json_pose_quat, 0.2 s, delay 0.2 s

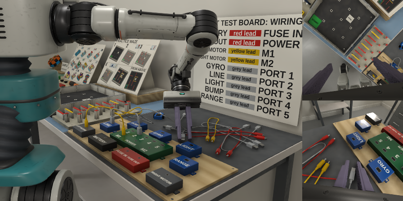R 155 -517 18, -69 -4 -73, -5 100 -1, 22. L 439 -43 330, 0 0 -100, 0 -100 0, 128. Base. Camera -709 -447 364, 97 4 -25, 4 -100 0
{"right": {"position": [0.155, -0.517, 0.018], "rotation": [0.369, 0.021, -0.929, 0.013], "gripper": 0.022}, "left": {"position": [0.439, -0.043, 0.330], "rotation": [0.000, 1.000, 0.001, 0.000], "gripper": 0.128}, "base": [0.000, 0.000, 0.000]}

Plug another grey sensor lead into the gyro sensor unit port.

{"right": {"position": [0.171, -0.515, 0.039], "rotation": [0.379, 0.020, -0.925, 0.012], "gripper": 0.021}}
